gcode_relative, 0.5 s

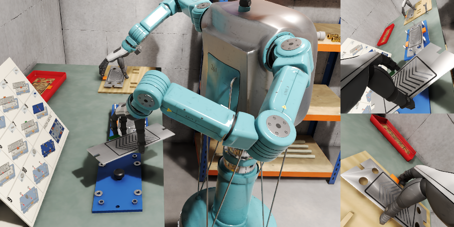R 383 -487 22, 1 -1 -100, 92 -38 1, 96, tips 15 -8 123, 21 103 125, 4 102 125. L 545 170 122, 1 -2 -100, -27 96 -2, 83, tips 15 6 124, 23 -84 125, 6 -100 125. Base. Camera 799 901 635, -40 -78 -49, -90 43 5

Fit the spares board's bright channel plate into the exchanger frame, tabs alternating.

T1 M100 (thumb) -0.2 -1.3 0.2
T1 M100 (index) 0.0 0.3 0.6
T1 M100 (middle) -0.5 -4.0 -0.1
T2 G91 G1 X0.0 Y0.0 Z0.0 A0.0 B0.0 C0.0 S68.3
